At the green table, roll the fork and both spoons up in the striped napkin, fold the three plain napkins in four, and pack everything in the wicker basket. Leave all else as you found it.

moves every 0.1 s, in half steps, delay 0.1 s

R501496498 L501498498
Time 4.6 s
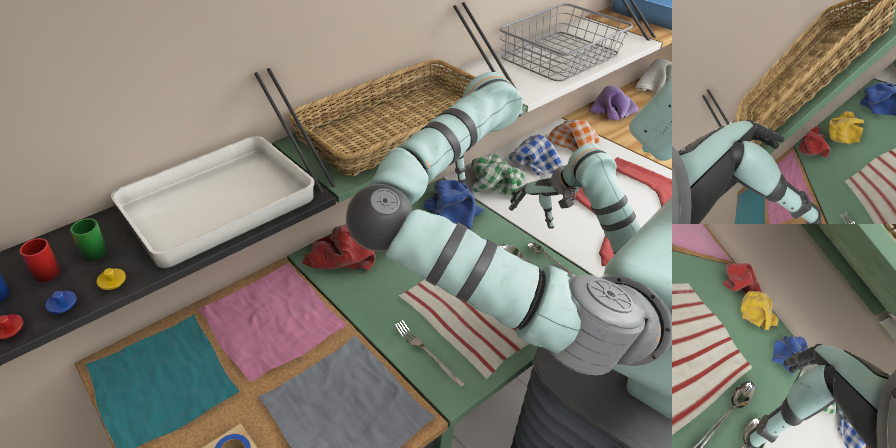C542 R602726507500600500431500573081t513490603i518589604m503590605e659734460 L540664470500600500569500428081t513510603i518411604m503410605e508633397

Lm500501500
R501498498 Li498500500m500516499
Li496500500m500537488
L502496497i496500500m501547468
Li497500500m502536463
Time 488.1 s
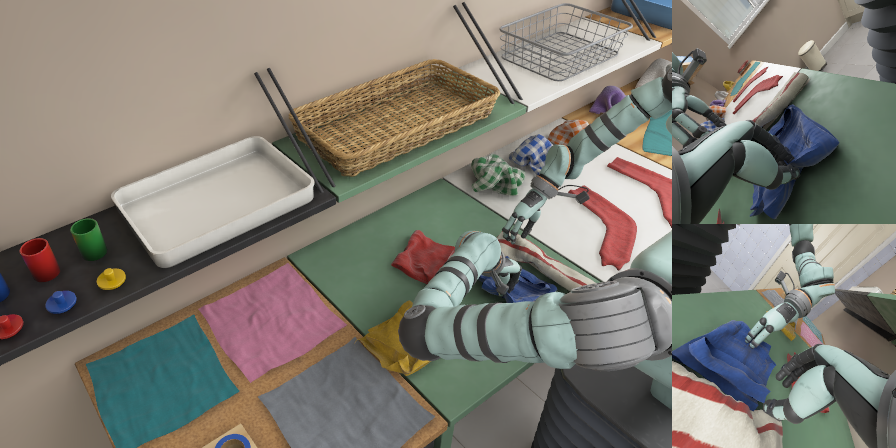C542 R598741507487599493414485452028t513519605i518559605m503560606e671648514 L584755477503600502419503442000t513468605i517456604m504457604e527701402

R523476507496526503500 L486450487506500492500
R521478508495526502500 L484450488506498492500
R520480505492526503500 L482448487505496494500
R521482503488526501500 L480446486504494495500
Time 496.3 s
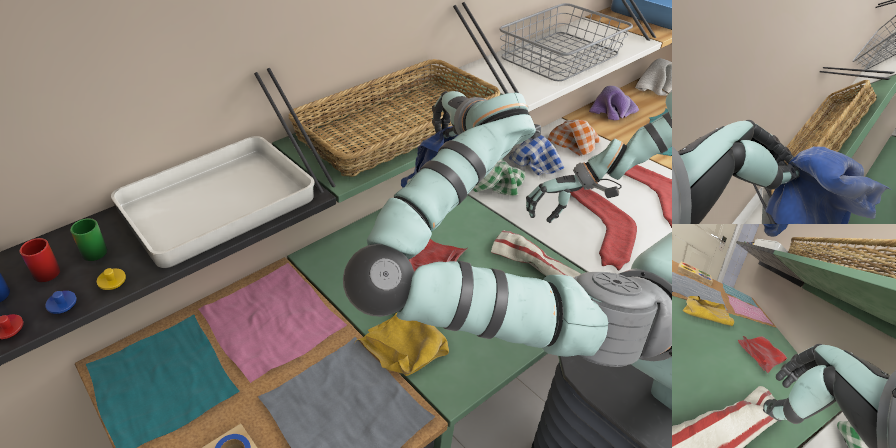C542 R610731512471594481406476524028t513519605i518559605m503560606e703651509 L539641465482587545531549418000t513468604i517456604m504457604e507640374

L494468506502488501500
L491464511502488501500
L490466513504490500500
L487468515505492503500
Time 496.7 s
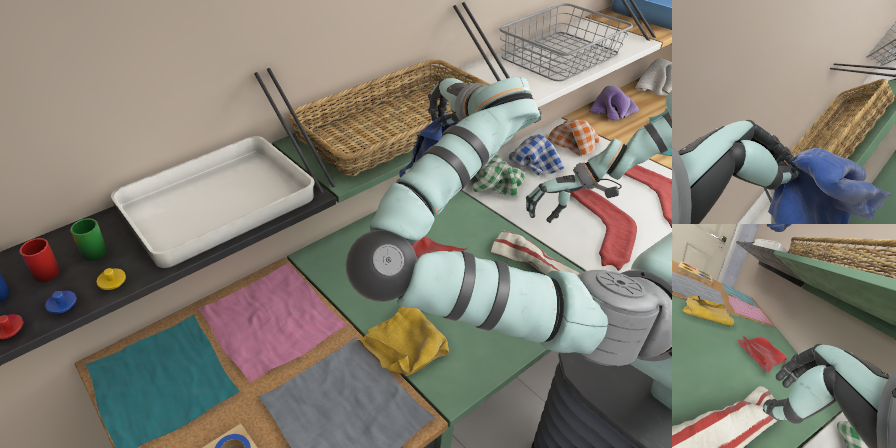C542 R610731512471594481406476524028t513519605i518559605m503560606e703651509 L537635467478587545537550422000t513468604i517456604m504457604e508637378

L481468517505492503500
L478468522505494503500
L478470526505494503500
L476472530505494503500
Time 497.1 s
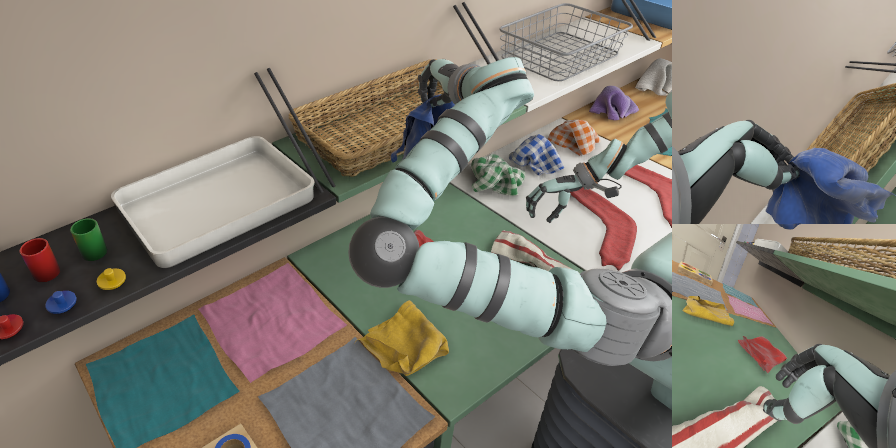C542 R610731512471594481406476524028t513519605i518559605m503560606e703651509 L532628473474584547540554426000t513468604i517456604m504457604e509635383

L472472532505494503500
L471472534507492504500
L470476536507492504500
L470478536505494503500
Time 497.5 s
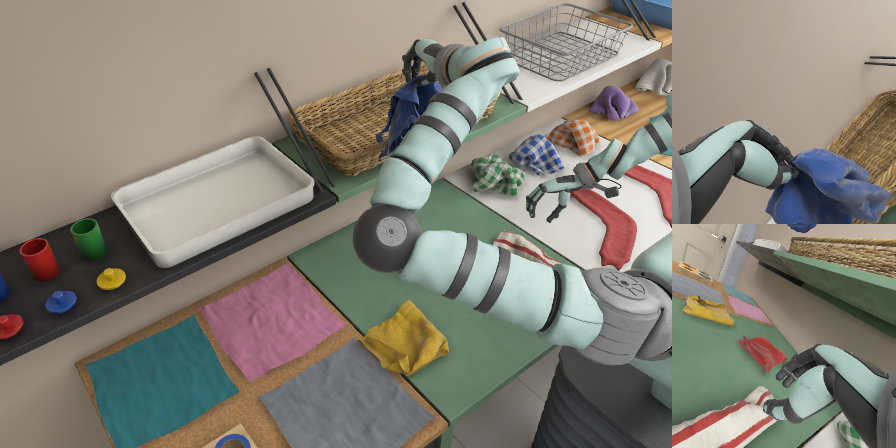C542 R610731512471594481406476524028t513519605i518559605m503560606e703651509 L526623480470582548543557430000t513468604i517456604m504457604e510635388

L470482536505494503500
L471486534507494504500
L471488534507494504500
L472492532505494503500
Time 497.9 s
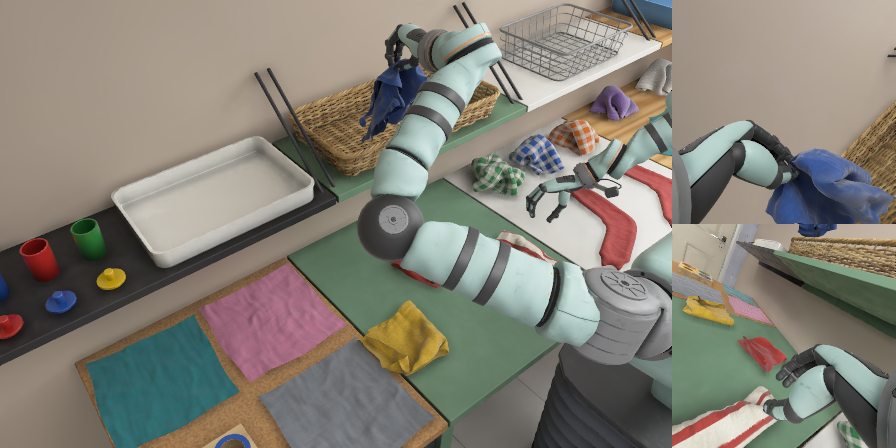C542 R610731512471594481406476524028t513519605i518559605m503560606e703651509 L519620489466580550545560434000t513468604i517456604m504457604e512636395

L473496531505496503500
L475498532505498503500
L475500532505500503500
L474500533505500503500
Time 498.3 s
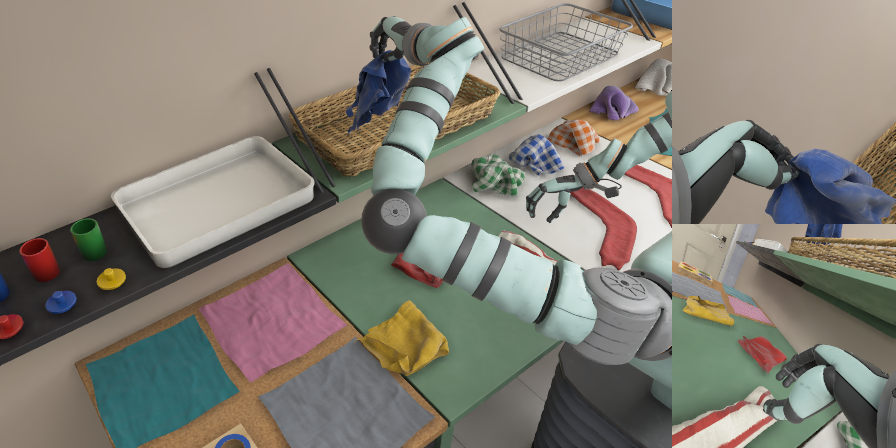C542 R610731512471594481406476524028t513519605i518559605m503560606e703651509 L513619497464578551545563437000t513468604i517455604m504457604e513638400

L474500533505500503500
L474502533504500505500
L474504533504500505500
L476506534505500503500
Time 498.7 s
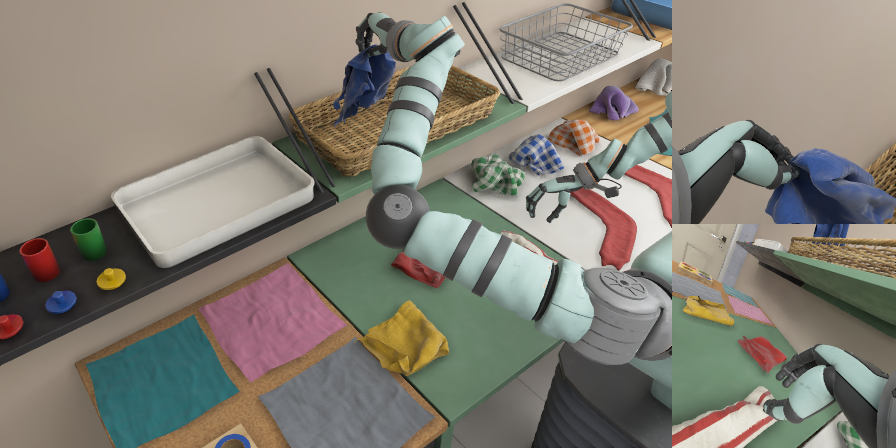C542 R610731512471594481406476524028t513519605i518559605m503560606e703651509 L507620505462576553543566438000t513468604i517455604m504457604e515639404

L476508534505500503500
L475510536505500503500
L476510534505500503500
L478512531505500503500
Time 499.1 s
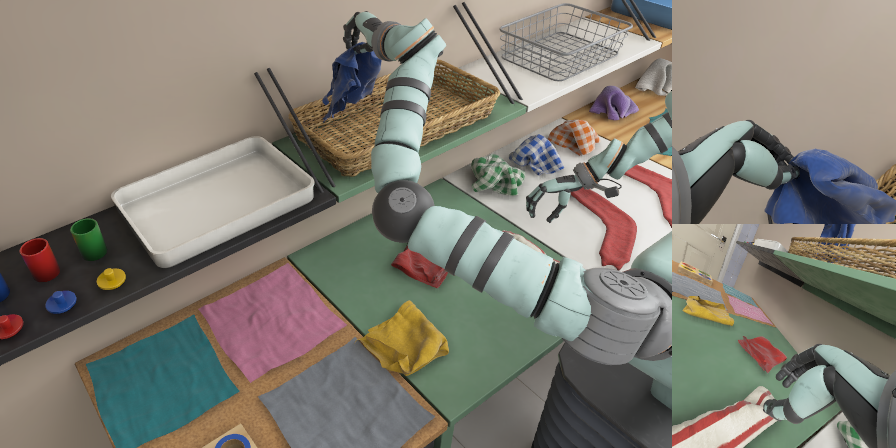C542 R610731512471594481406476524028t513519605i518559605m503560606e703651509 L501623514460573555542568440000t513468604i517455604m504457604e518641410

L481512526505500503500
L486508517
L492504509
L497498501502500501500
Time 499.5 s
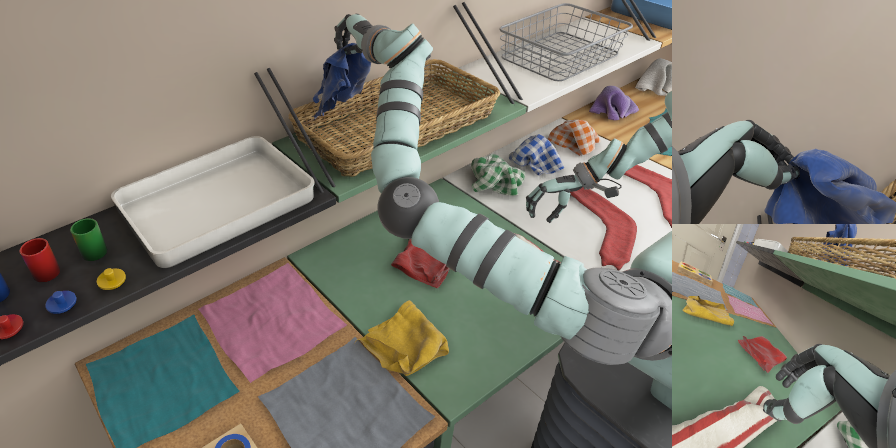C542 R610731512471594480406476524028t513519605i518559605m503560606e703651509 L497626520459571557541570442000t513468604i517455605m504457604e520643414

hold
hold
hold
hold
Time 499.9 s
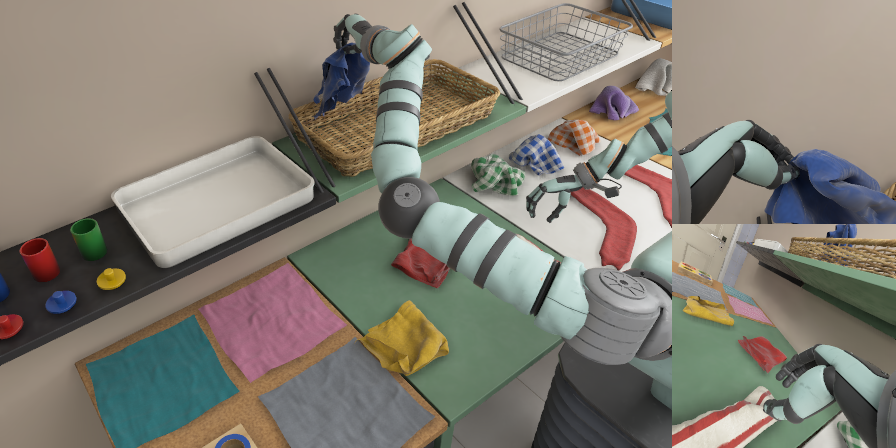C542 R610731512471594481406476524028t513519605i518559605m503560606e703651509 L497626520459571557541571442000t513468604i517455605m504457604e520643414

hold
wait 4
L500500500
L501504503
L502510508498500499500
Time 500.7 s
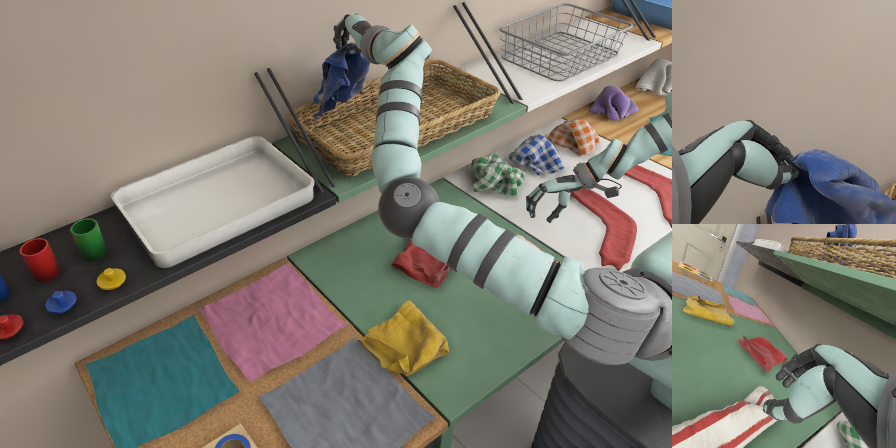C542 R610731512471594481406476524028t513519605i518559605m503560606e703651509 L497626521459571558541571442000t513468604i517455605m504457604e520643414

L502516513497500498500
L502518513
L501520510498500499500
L499524509498500496500
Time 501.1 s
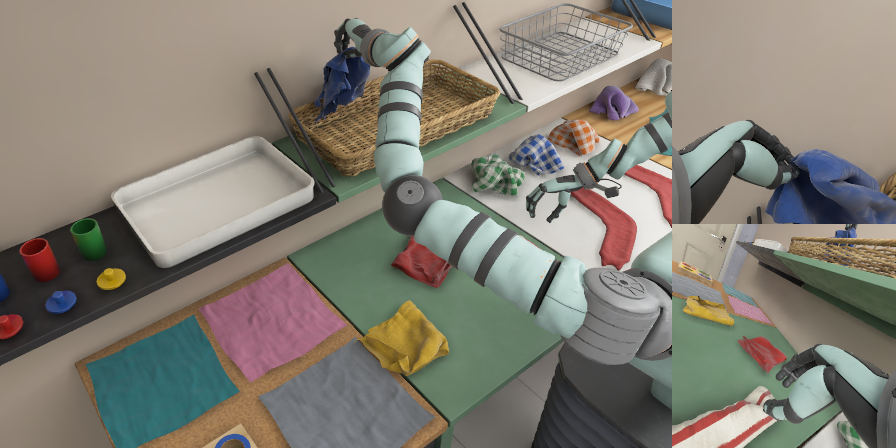C542 R610731512471594480406476524028t513519605i518559605m503560606e703651509 L497630524460572556542569441000t513468604i517455604m504457604e522645417

L497524505496500495500
L496524502493500496500
L496524502493500496500
L497524501493500496500
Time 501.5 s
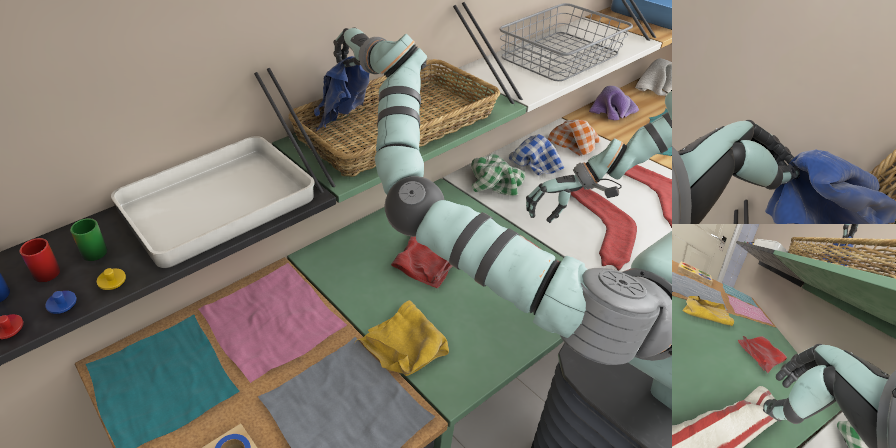C542 R610731512471594481406476524028t513519605i518559605m503560606e703651509 L497637526462576553544565438000t513468604i517455604m504457604e523646419

L498522499495500497500
L499514497498500496500
L499508497
R499496497 L499502497498500499500
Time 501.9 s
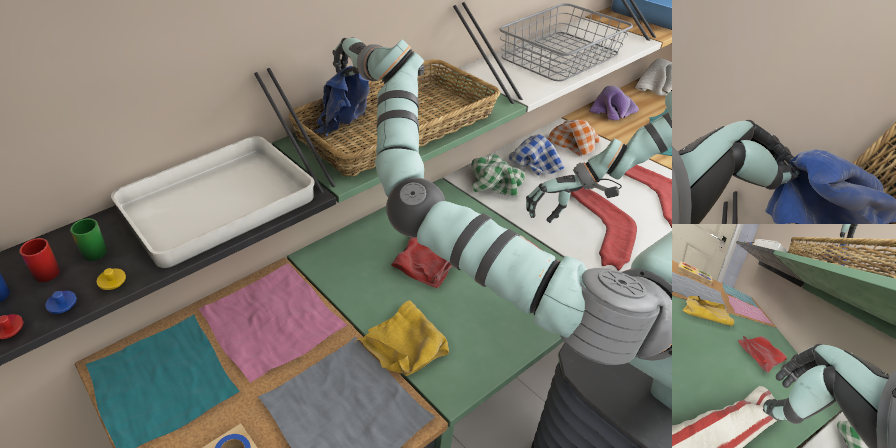C542 R610731512471594480406476524028t513519605i518559605m503560606e703651509 L496641526464579551545562436000t513468604i517455604m504457604e524648419

L500498496
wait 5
L500496496
hold
hold
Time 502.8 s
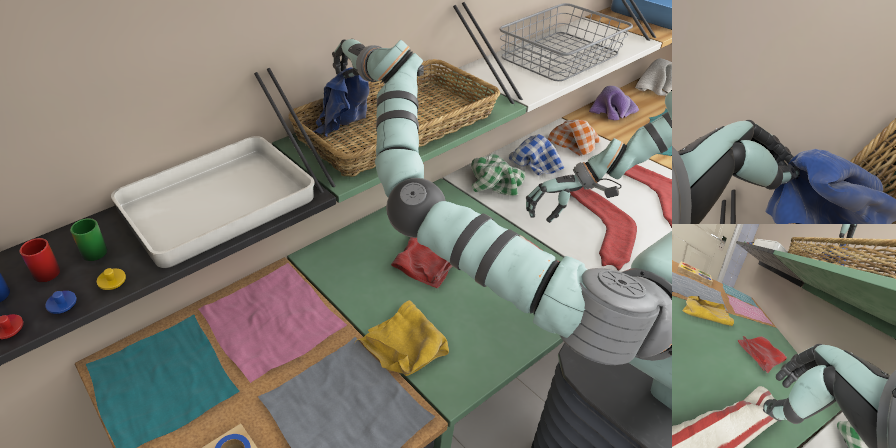C542 R610731512471594480406476524028t513519605i518559605m503560606e703651509 L496642526464579550545561435000t513468604i517455604m504457604e524648419

L501498494
L503500490498500499500
L503502490497500498500
L506502490495500497500
L506502490495500497500
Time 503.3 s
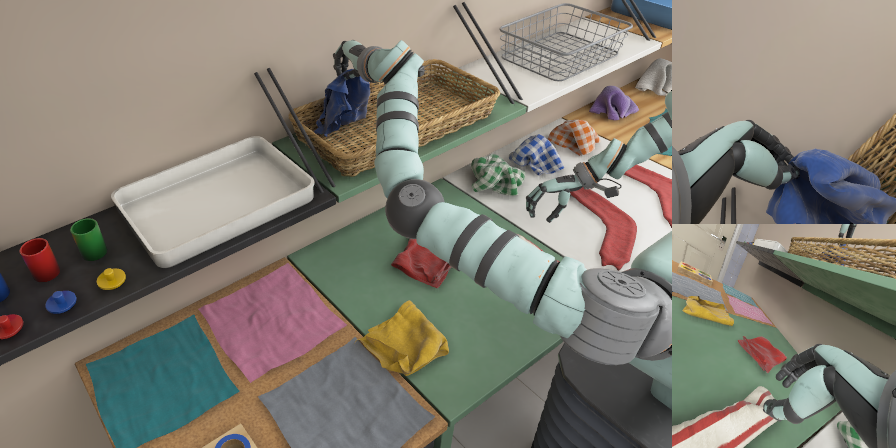C542 R610731512471594480406476524028t513519605i518559605m503560606e703651509 L497643525465580548546560434000t513468604i517456604m504457604e523648419

L506502490496500495500
L504504489496500495500
L504504489495500497500
L506502490495500497500
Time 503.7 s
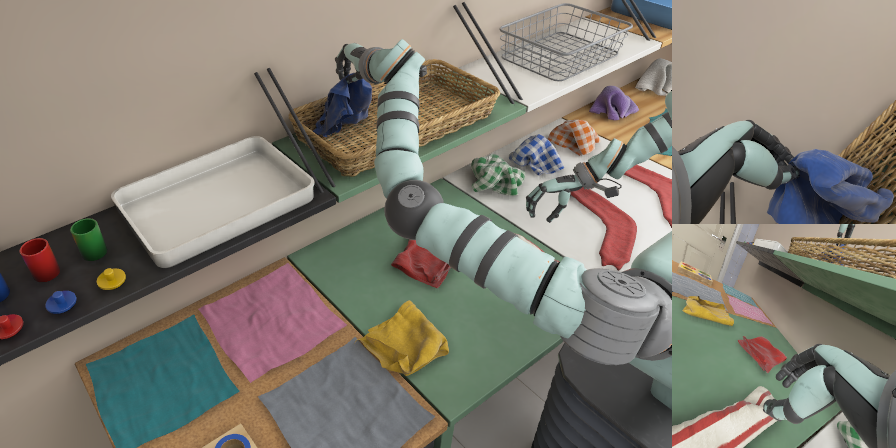C542 R610731512471594480406476524028t513519605i518559605m503560606e703651509 L498644524468583545548556432000t513468604i517456604m504457604e523648418

L506502490496500495500
L506504490495500497500e499492497
L506504490495500497500e500492500
L504502489496500495500
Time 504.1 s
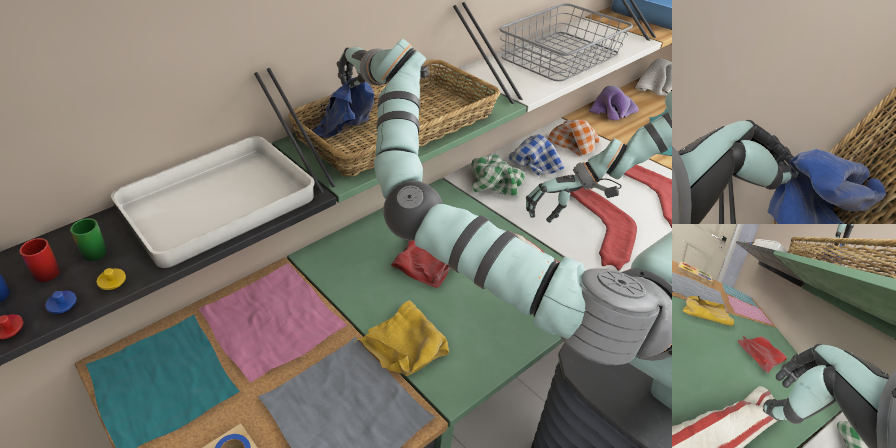C542 R610731512471594480406476524028t513519605i518559605m503560606e703651509 L499646522470586542549552430000t513468604i517456604m504457604e522647417

L504504489496500495500
L504504489495500497500
L505504491495500497500
L505502491495500497500
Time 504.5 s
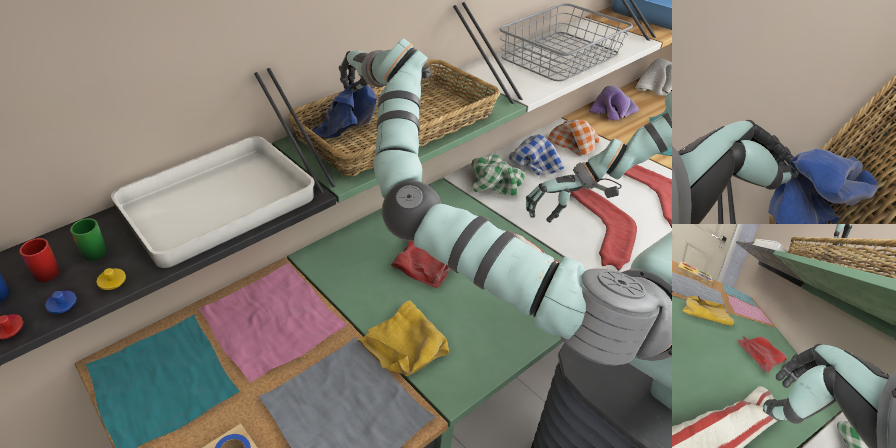C542 R610731512471594480406476524028t513519605i518559605m503560606e703651509 L500647521472588539550548428000t513468604i517456604m504457604e522647417

L506502490494500494500
L504504489494500494500
L504504489493500496500
L503504490495500497500
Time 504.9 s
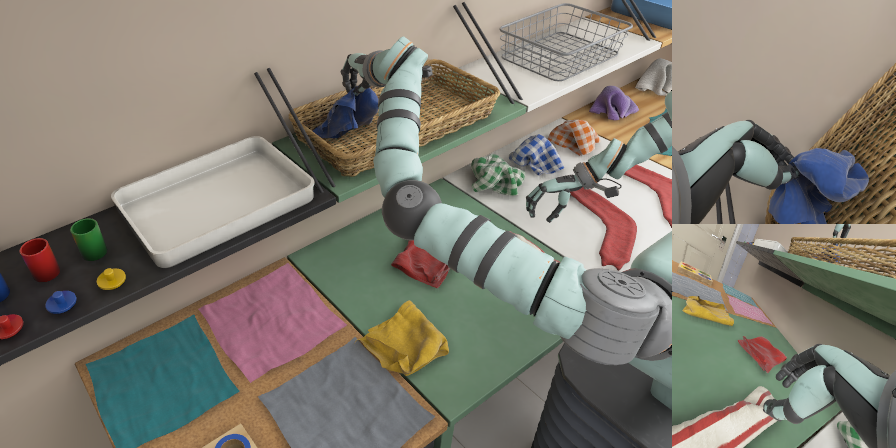C542 R610731512471594480406476524028t513519605i518559605m503560606e703651509 L501649519475590535552543426000t513468604i517456604m504457604e522647417

L505504491496500495500
L506504490493500496500
L506502490493500496500
L504502489494498494500
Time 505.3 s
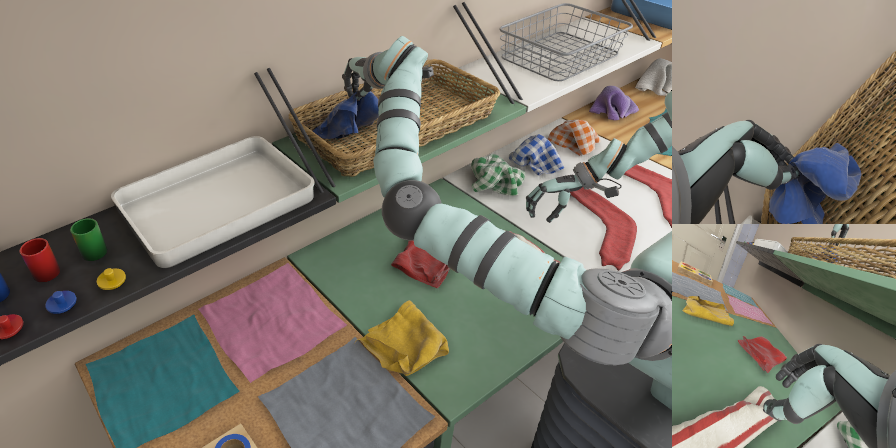C542 R610731512471594480406476524028t513519605i518559605m503560606e703651509 L502650517478593530553538424000t513468604i517456604m504457604e522646417

L504504489494500494500
L505504491493500496500
L505504491493500496500
L506504490493500496500
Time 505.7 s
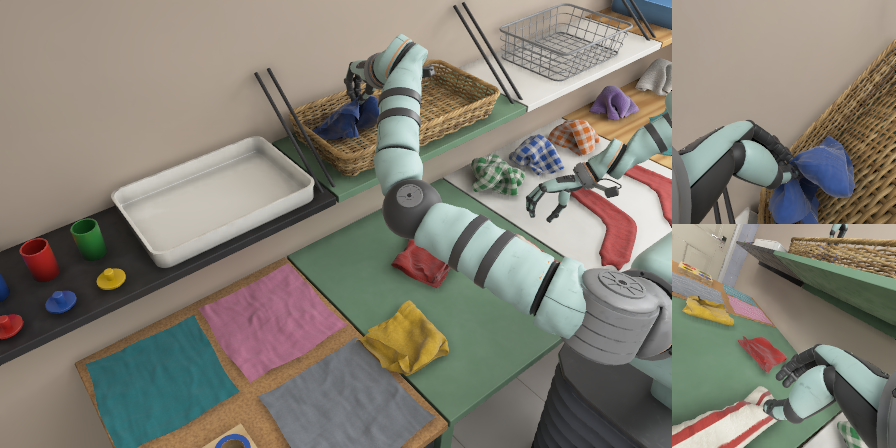C542 R610731512471594481406476524028t513519605i518559605m503560606e703651509 L503652516481595526555532423000t513468604i517456604m504457604e522646417

L506502490494500494500
L503502490494500494500
L503504490493500496500
L506504490493500496500
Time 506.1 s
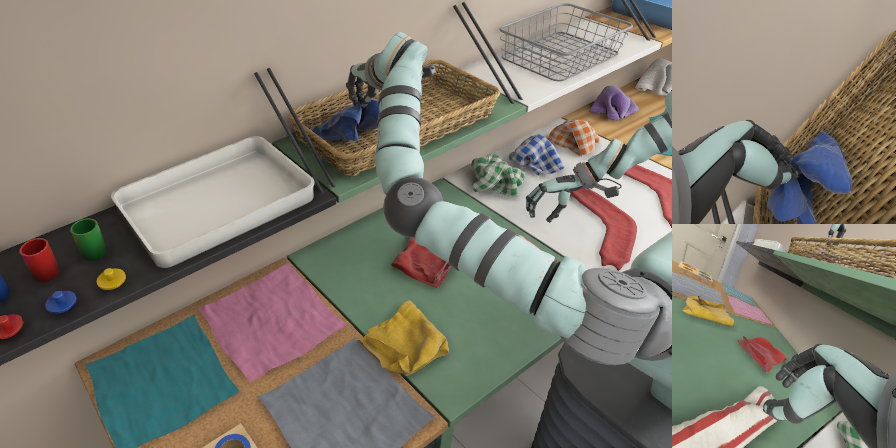C542 R610731512471594480406476524028t513519605i518559605m503560606e703651509 L504653514485596522556526421000t513468604i517456604m504457604e522646417

L506504490494500494500
L505504491494500494500
L505504491493500496500
L503504490493500496500
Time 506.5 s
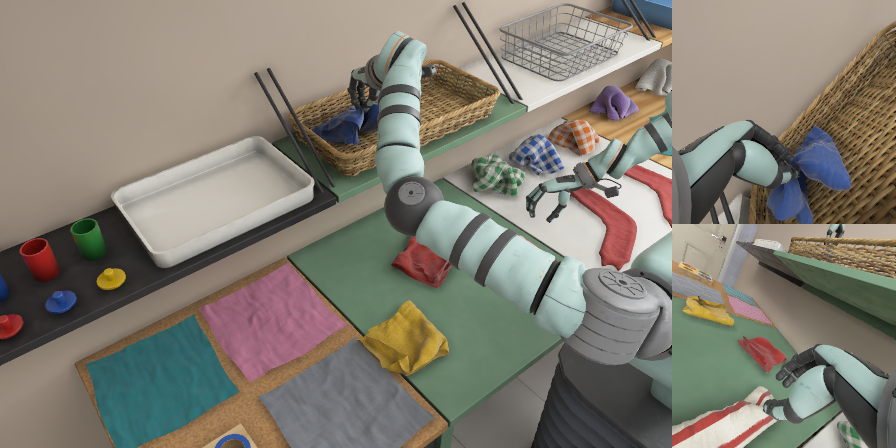C542 R610731512471594480406476524028t513519605i518559605m503560606e703651509 L506655513488598517557520420000t513468604i517456604m504457604e523646418

L505504491494500494500
L505504491493500496500
L505504491493500496500
L503504490493500496500
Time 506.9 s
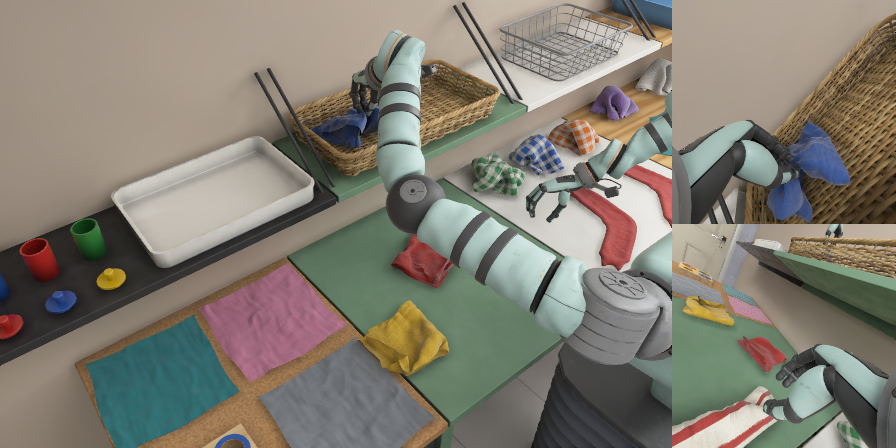C542 R610731512471594480406476524028t513519605i518559605m503560606e703651509 L507656512492599511557514419000t513468604i517456604m504457604e523645419

L503504490492500493500
L503506490492500493500
L505506491493500496500
L505506491493500496500
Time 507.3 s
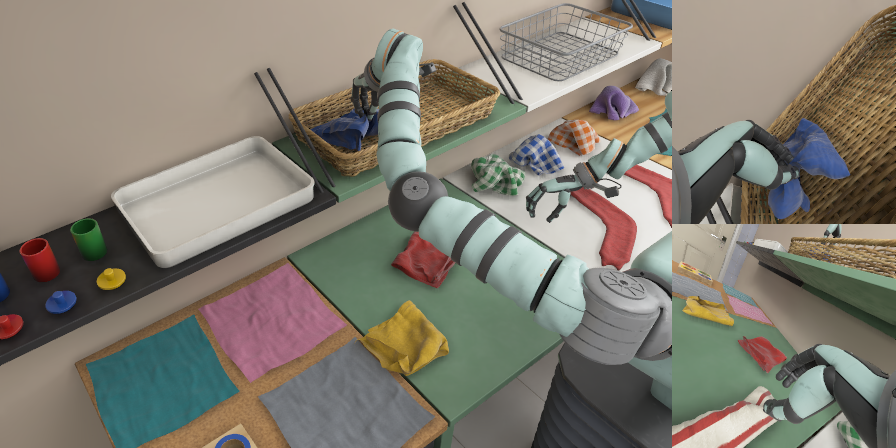C542 R610731512471594480406476524028t513519605i518559605m503560606e703651509 L507658510496600506557507418000t513468604i517456604m504457604e524645420

L505504491494500494500
L503504490494500494500
L503506490493500496500
L503506490493500496500
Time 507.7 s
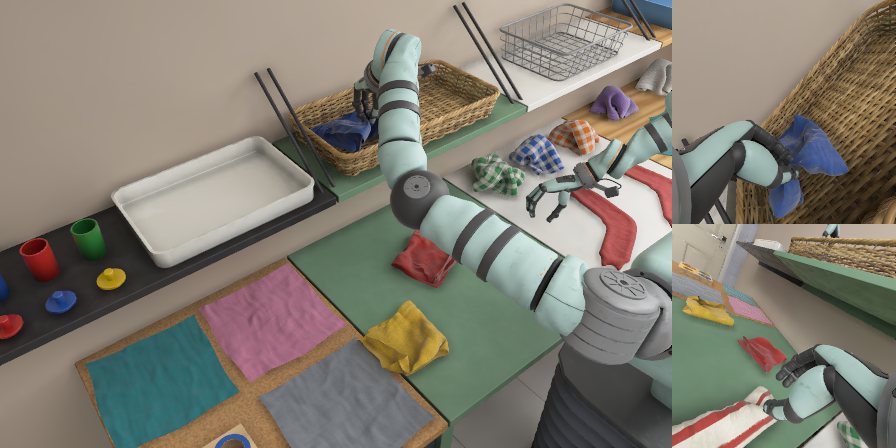C542 R610731512471594480406476524028t513519605i518559605m503560606e703651509 L508660509500600500558500418000t513468604i517456604m504457604e525645421

L505506491492500493500
L505506491492500493500
L502506492493500496500
L502506492493500496500
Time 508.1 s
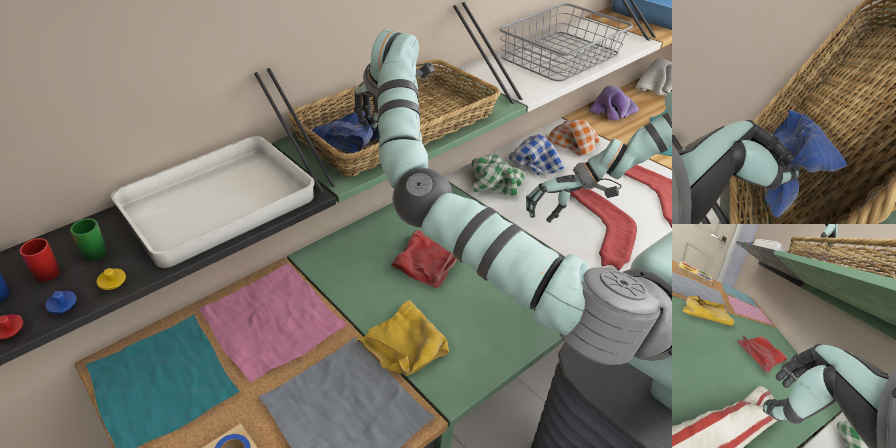C542 R610731512471594480406476524028t513519605i518559605m503560606e703651509 L509662507504600494557493418000t513468604i517456604m504457604e527645422

L505506491493500496500
L504506493493500496500
L502506492493500496500
L502508492494498494500
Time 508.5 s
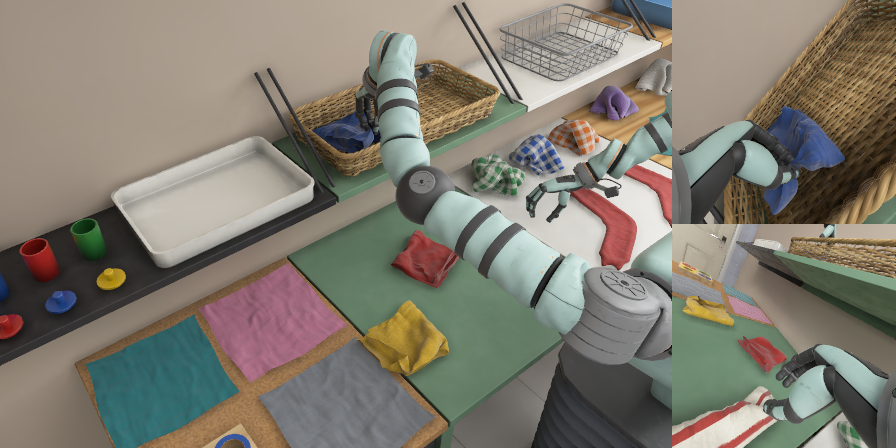C542 R610731512471594480406476524028t513519605i518559605m503560606e703651509 L510664506507599489557487419000t513468604i517456604m504457604e528644423

L502508492496500495500
L502508492495500497500
L502508492493500496500
L504508493494500494500
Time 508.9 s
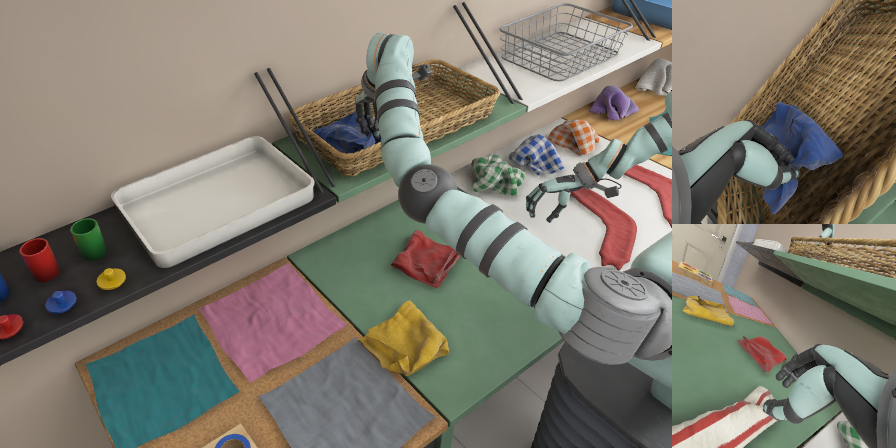C542 R610731512471594480406476524028t513519605i518559605m503560606e703651509 L510666506510598485557482420000t513468604i517456604m504457604e529645424

L504508493494500494500
L502508492495500497500
L502506492495500497500
L502508492493500496500
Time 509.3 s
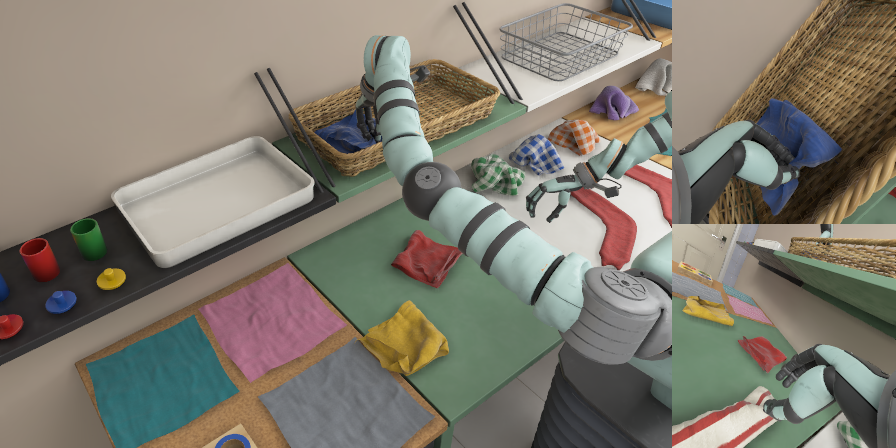C542 R610731512471594480406476524028t513519605i518559605m503560606e703651509 L511669505514597480556476421000t513468604i517456604m504457604e530645426

L501508494495500497500
L503504495498500496500
L503502495498500496500
L501500494498500499500
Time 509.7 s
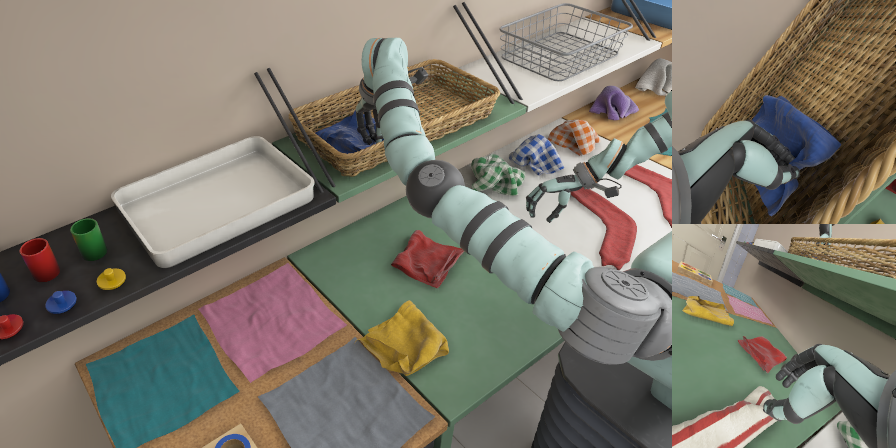C542 R610731512471594480406476524028t513519605i518559605m503560606e703651509 L512671504517596477555471422000t513468604i517456604m504457604e532645427

hold
hold
L500498496
L499500497t501486495i500506498m500502499
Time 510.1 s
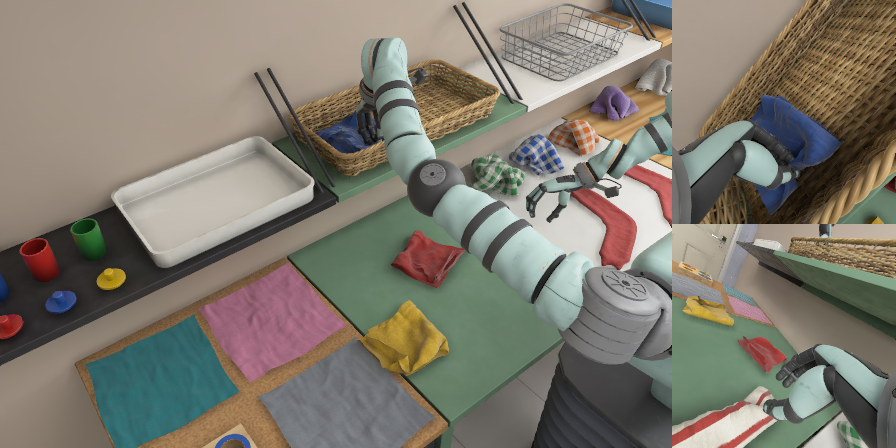C542 R610731512471594480406476524028t513519605i518559605m503560606e703651509 L512671504517596476555470422000t513468604i517456604m504457604e532645427

L499500497t500497498i500497500m500495500
L499502497t500508500i500489501m500487501
L499502497t500512500i500487501m500486501
Lt500513501i500489501m500488501
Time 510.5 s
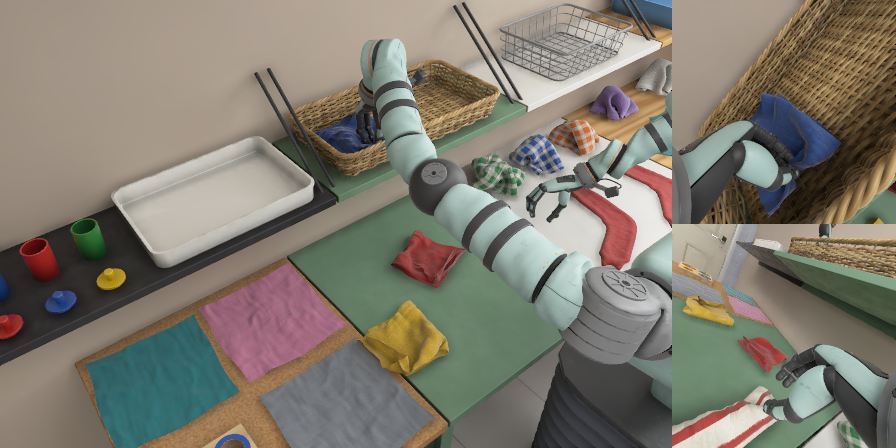C542 R610731512471594480406476524028t513519605i518559605m503560606e703651509 L511672505517595476555470422009t513471604i517449605m504449605e533645428

Lt500507500i500493500
Li500494500m500495500
Li501495500
hold
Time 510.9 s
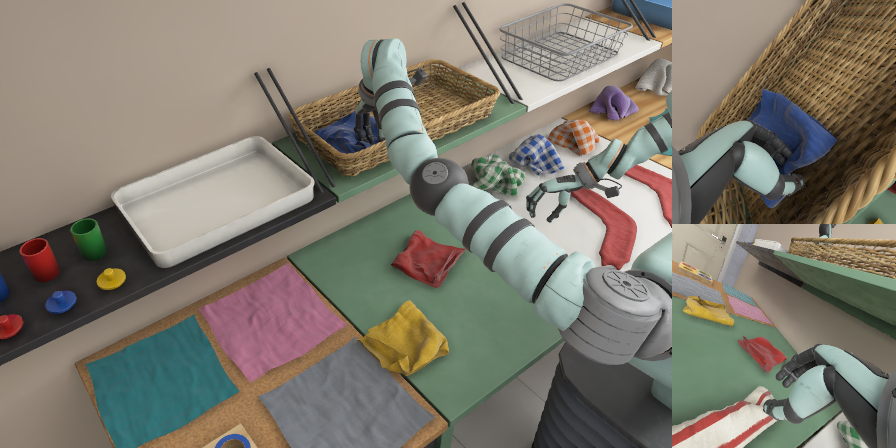C542 R610731512471594481406476524028t513519605i518559605m503560606e703651509 L511672505517596476555471422026t513480604i518442605m504441605e533645428

Li501496501
Lm500498501
Li500496501
Lm500499501
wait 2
L499496497
L499490497502500501500m499499501
L500482496m499500500
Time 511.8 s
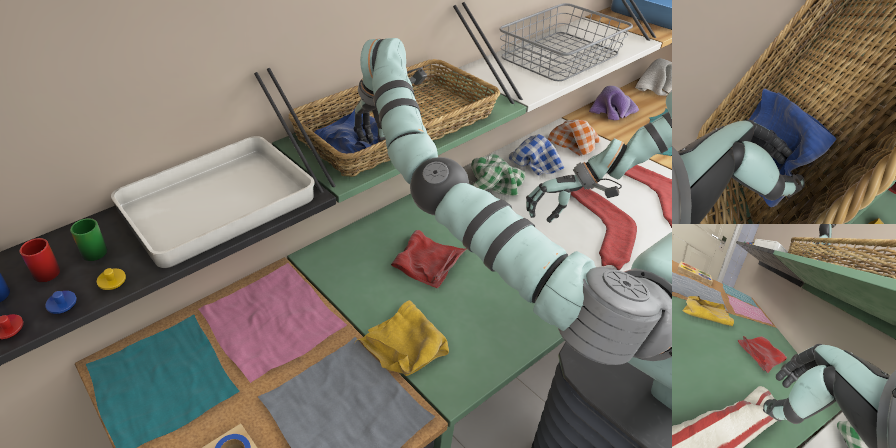C542 R610731512471594480406476524028t513519605i518559605m503560606e703651509 L511671505517596476555471422028t513480604i518439605m504440606e533644428

L500472496502500501500i500501500m500501500
L501462494503500502500i500503500
L501456494505500503500m501501500
L501458494505500503500
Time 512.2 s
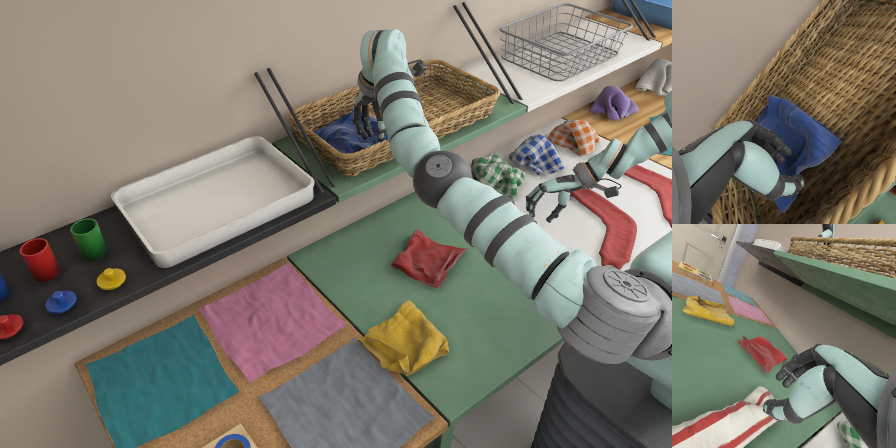C542 R610731512471594480406476524028t513519605i518559605m503560606e703651509 L511666505516596478556473421028t513480604i518439606m503440606e535641429

L501458494506500506500
L498458492506500506500
L497458489507500504500
L498458487507500504500
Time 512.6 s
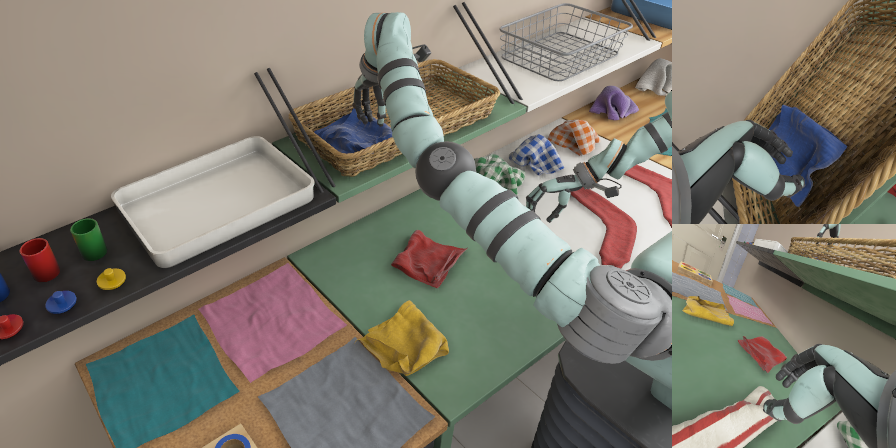C542 R610731512471594480406476524028t513519605i518559605m503560606e703651509 L510656505512598482556479420027t513480604i518441606m504441606e535636427

L496460486507500504500
L495464488507500504500
L494468490505500503500
L496476491503500502500
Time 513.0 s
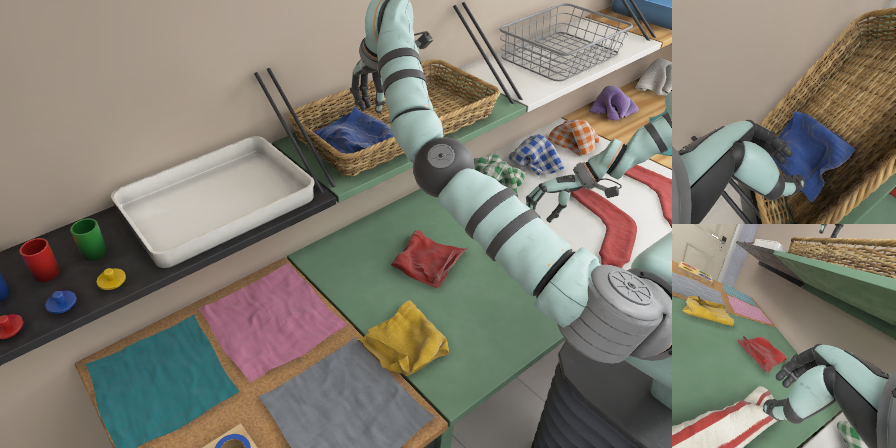C542 R610731512471594480406476524028t513519605i518559605m503560606e703651509 L509648504509599487557484419027t513480604i518441606m504441606e534633425

L500486493
L501492494
hold
hold
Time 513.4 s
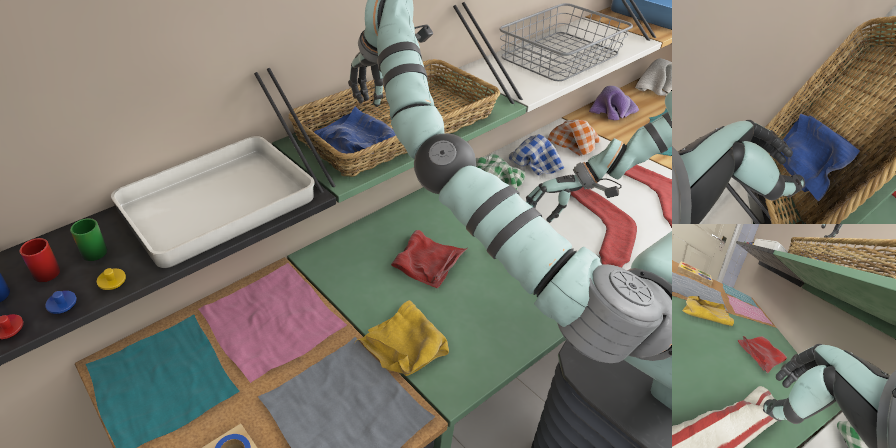C542 R610731512471594480406476524028t513519605i518559605m503560606e703651509 L509645503508599488557485419027t513480604i518441606m504441606e534632425

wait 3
L501500494
hold
L501498494
hold
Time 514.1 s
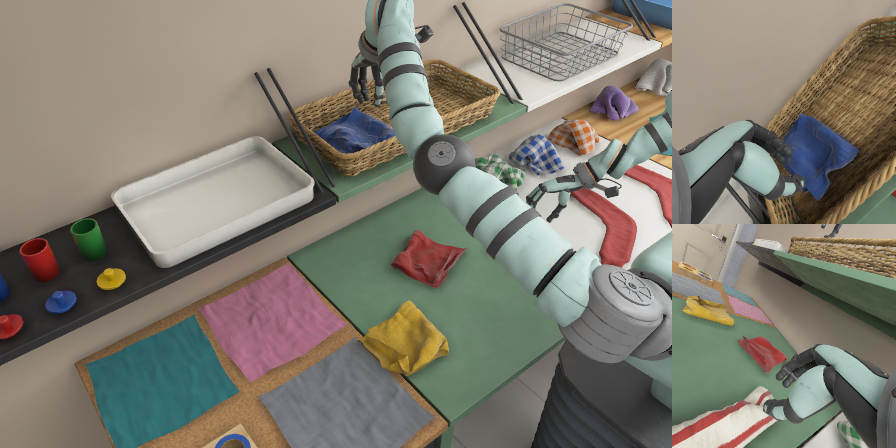C542 R610731512471594480406476524028t513519605i518559605m503560606e703651509 L509645503508599488557486419027t513480604i518441606m504441606e534632425

hold
R498496496t500497500i500503500m500503500 L504498489502502501500t500504501i500496500m500496500
R490496497501502498500 L508498479503504502500
R481496496504502498500t500497500 L511498465503508502500t500503500e457514466
R475494495504504498500 L515498453504512500500e451518453
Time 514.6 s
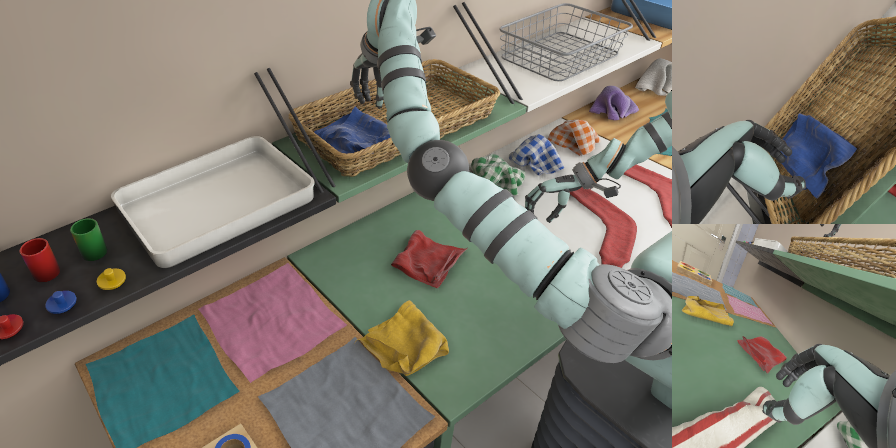C542 R609731512471594481406476525032t512517605i518562605m503562606e701651510 L510645501507599490555488418033t513483605i518438606m504438606e527635420

R471494495504506498500 L521498443506516501500
R467494497504506498500 L524496438508518502500
R465494496505506496500 L526498439508520502500
R464494495506506497500 L526498443506520501500
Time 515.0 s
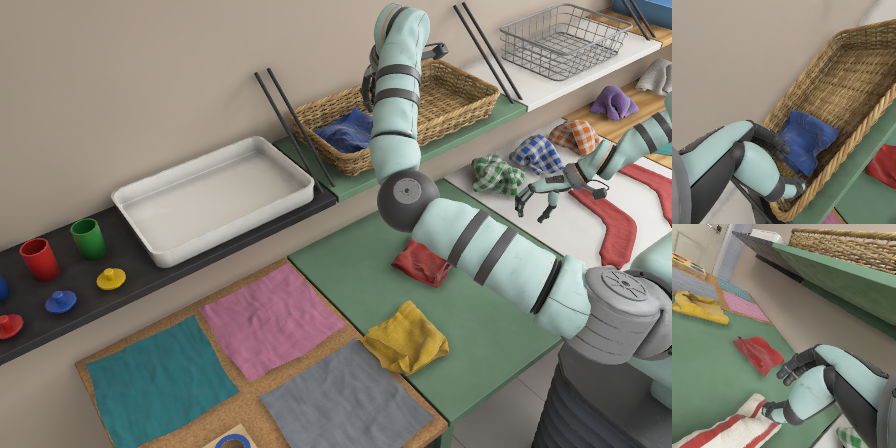C542 R602730512473595485407477528034t512516605i518562605m503563606e696652511 L515646489503600494545494411034t513484604i518437606m504437606e516640406

R463494497505506499500 L522500446506518501500
R463494500504508498500 L522500450508520502500
R464496498504508498500 L522498455508520502500
R463496497506506497500 L520500458506520501500
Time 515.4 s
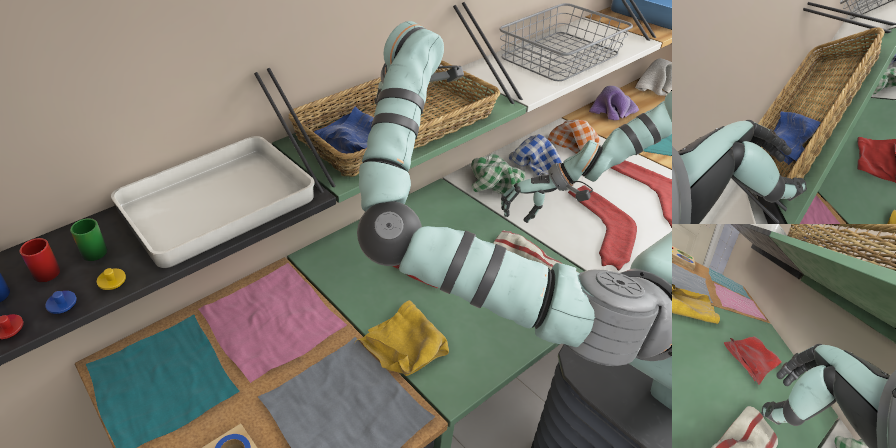C542 R594730512474596489408479532034t512516605i518562605m503563606e689655513 L520646478500600500531500405034t513484604i518437606m504437606e510644395

R462496499505506496500 L517502463503520502500
R462496499504506498500 L515506467504522500500
R462498499504506498500 L514514469503524499500e490536478
R459498499502504497500 L513524470503524499500
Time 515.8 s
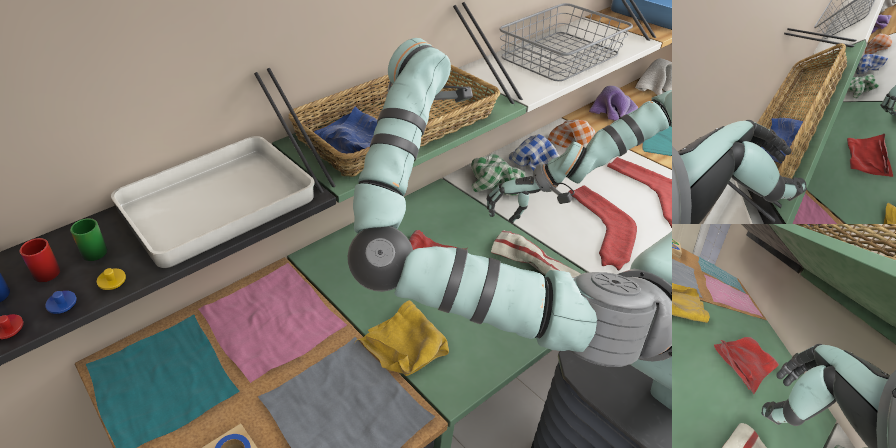C542 R586729512476597493409480535034t512516605i518562605m503563606e682655514 L523648472499600504518504402034t513484604i518437606m504437606e508647390

R456498500502504497500 L513534473503526499500
R457498498505506496500 L512538475501526498500
R457496498505506496500 L512544475501524498500
R458496501502506497500 L512550475503524499500
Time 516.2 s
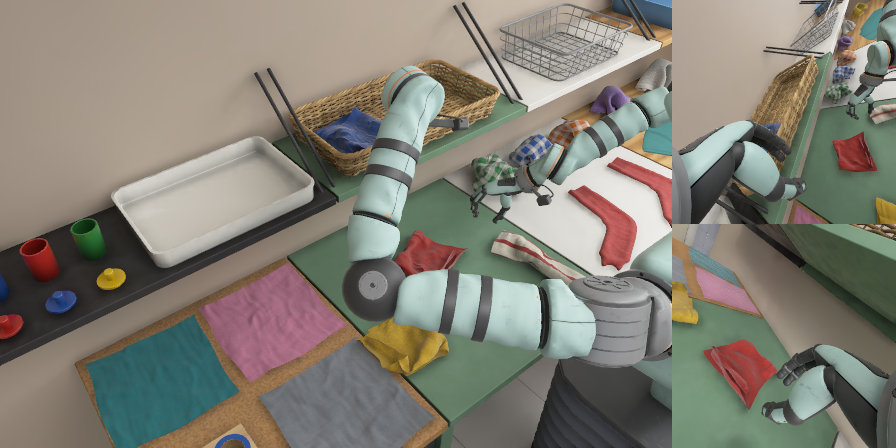C542 R575730512479598496409482539034t512516605i518562605m503563606e669656514 L526656465501600506496506400034t513484604i518437606m504437606e506658382

R458498501502506497500 L511554476503524499500
R458498501504506498500 L509556480501524498500
R460498502504504498500e447498488 L510558483501526498500e506560485
R461498500504504498500e448494486 L512558484502526501500e510562487
